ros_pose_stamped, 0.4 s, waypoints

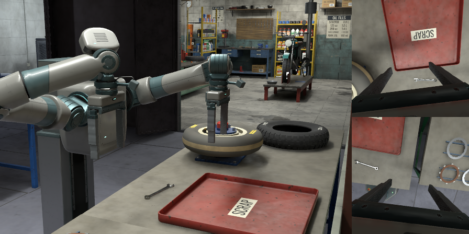R 392 -448 1010, 0 0 -100, 0 -100 0, 128. L 598 -41 981, 0 0 -100, 0 -100 0, 128. Base. Camera 1064 -1474 1354, -40 90 -20, 91 40 0
right_pose: {position: {x: 0.3923, y: -0.4475, z: 1.0104}, orientation: {x: -1.000, y: -0.001, z: 0.001, w: 0.001}}
right_gripper: {position: 0.1280}
left_pose: {position: {x: 0.5979, y: -0.0409, z: 0.9811}, orientation: {x: -1.000, y: 0.000, z: 0.001, w: 0.001}}
left_gripper: {position: 0.1280}
base: {forward: 0.0000, left: 0.0000, turn_left: 0.000}

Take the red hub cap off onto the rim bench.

right_pose: {position: {x: 0.3923, y: -0.4476, z: 1.0105}, orientation: {x: -1.000, y: 0.000, z: 0.001, w: 0.000}}
left_pose: {position: {x: 0.5570, y: 0.1102, z: 0.9796}, orientation: {x: -1.000, y: 0.000, z: 0.002, w: 0.002}}
left_gripper: {position: 0.0683}
base: {forward: 0.0000, left: -0.0002, turn_left: 0.000}
